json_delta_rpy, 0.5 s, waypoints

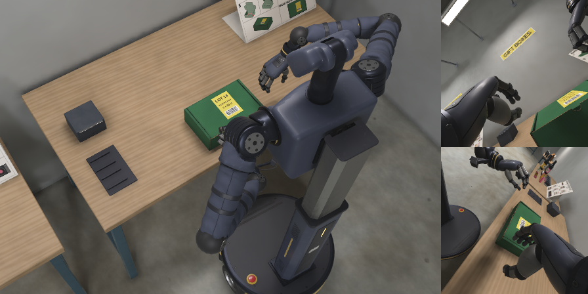R 378 -127 948, 0 -7 -100, -7 100 -7, 60, tips 15 9 124, 21 85 125, 4 84 125, -12 85 122, -27 87 109. L 282 160 944, 90 9 -42, -43 1 -90, 14, tips 15 -33 124, 24 -61 125, 6 -61 125, -10 -41 66, -21 -39 59. Base. Camera -546 718 2502, 43 -29 -86, -50 -86 4

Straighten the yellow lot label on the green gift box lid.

{"done": true}
